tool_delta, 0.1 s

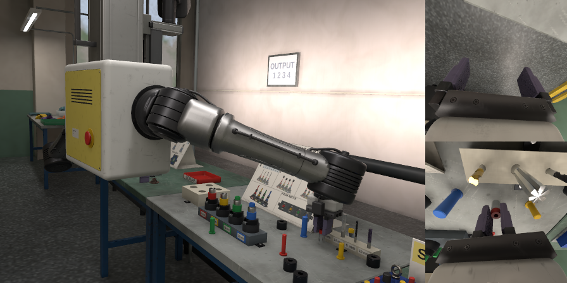R 355 400 1069, 0 100 0, 69 0 -72, 18. L -285 340 1414, 0 100 0, 62 0 -79, 94. Base. Camera 458, 0 13 99, 100 -4 0

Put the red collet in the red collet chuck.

R499495456500500500492 L500500500 B500500500
